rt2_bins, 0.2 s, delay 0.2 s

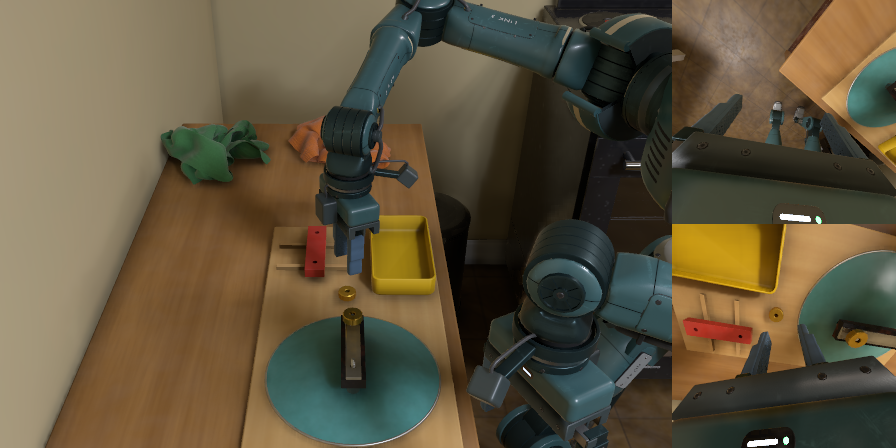R 482 -267 104, 1 0 -100, 6 100 0, 38. L 514 174 193, 0 0 -100, 0 -100 0, 110. Base. Camera 874 495 752, -36 -74 -57, -90 44 -1

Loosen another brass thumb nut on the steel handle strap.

0 137 148 136 128 128 53 166 128 128 128 128 128 128 0 128 128 128
